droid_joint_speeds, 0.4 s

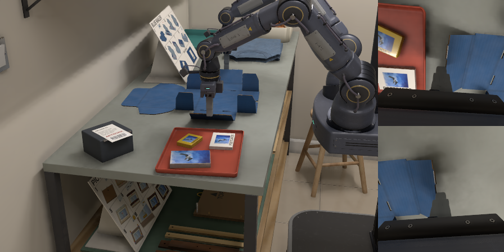R joints 5 38 -8 77 -17 62 -4, 547 -329 889, 0 -1 -100, 2 -100 1, 0. L joints -2 39 1 84 -24 61 17, 537 211 889, 0 1 -100, 2 -100 -1, 0. Torso joints 464. Base. Camera 284 1783 1540, 19 -90 -40, -98 -19 -2

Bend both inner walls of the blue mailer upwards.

[0.13, 0.15, -0.01, 0.03, 0.00, -0.22, -0.08, 1.00, 0.12, 0.14, -0.05, 0.07, -0.04, -0.25, -0.06, 1.00, 0.001, 0.000, 0.000, 0.000]
